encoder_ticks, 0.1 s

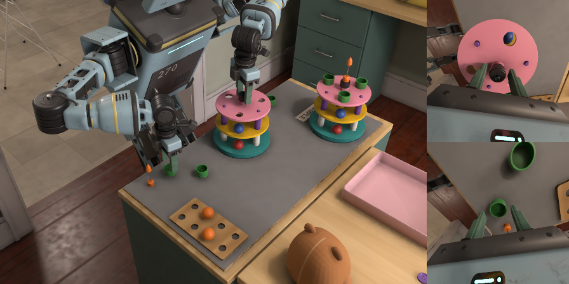R joints 125 70 -100 126 -89 86 -19, 403 -315 61, 0 0 -100, 97 -26 0, 54. L joints 148 7 -107 88 122 -80 142, 460 -25 198, 0 0 -100, 93 -37 -1, 46. Torso joints 404. Base. Camera 1229 -957 1022, -53 55 -65, 72 69 -1
3466,2839,909,3481,1030,3026,1835,54,3737,2123,834,3051,3441,1133,3666,46,404,0,0,2048

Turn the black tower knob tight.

3467,2839,909,3482,1030,3026,1836,54,3736,2123,835,3051,3441,1133,3666,6,404,0,0,2048
